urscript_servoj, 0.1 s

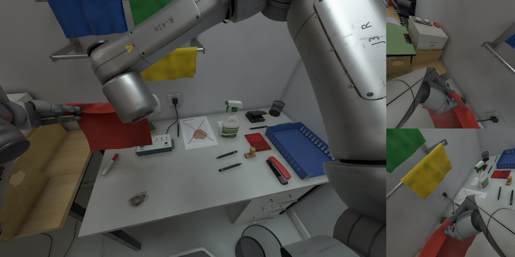R joints 124 32 -97 111 -114 72 23, 577 101 1138, 60 64 -48, 50 -77 -40, 0, tips 18 45 135, 25 55 136, 7 51 135, -11 52 132. L joints 31 45 -2 144 40 -108 134, 581 287 1144, 61 -64 -48, -50 -77 39, 0, tips 17 -43 135, 26 -52 135, 7 -51 135, -11 -51 132. Torso joints 709. Base. Head -11 43. Camera 137 -14 1413, 72 -15 -68, -20 -98 0
servoj([2.1659, 0.5500, -1.6957, 1.9303, -1.9895, 1.2630, 0.3948]) # right
rq_move(255) # right
set_thumb([0.018, 0.045, 0.135]) # right
set_index([0.025, 0.055, 0.136]) # right
set_middle([0.007, 0.051, 0.135]) # right
set_ring([-0.011, 0.052, 0.132]) # right
servoj([0.5333, 0.7923, -0.0326, 2.5172, 0.6951, -1.8915, 2.3466]) # left
rq_move(255) # left
set_thumb([0.017, -0.043, 0.135]) # left
set_index([0.026, -0.052, 0.135]) # left
set_middle([0.007, -0.051, 0.135]) # left
set_ring([-0.011, -0.051, 0.132]) # left
set_torso([0.709])
set_base([0.000, 0.000, 0.0000])
set_head([-0.1999, 0.7493])

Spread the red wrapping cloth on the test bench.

servoj([2.1312, 0.5973, -1.7299, 1.9651, -2.0450, 1.2315, 0.3942]) # right
set_thumb([0.022, 0.076, 0.121]) # right
set_index([0.020, 0.035, 0.126]) # right
set_middle([0.006, 0.043, 0.130]) # right
set_ring([-0.011, 0.053, 0.132]) # right
servoj([0.5393, 0.8017, -0.1552, 2.5011, 0.6225, -1.8331, 2.4055]) # left
set_thumb([0.021, -0.075, 0.120]) # left
set_index([0.020, -0.035, 0.128]) # left
set_middle([0.006, -0.042, 0.130]) # left
set_ring([-0.011, -0.052, 0.132]) # left
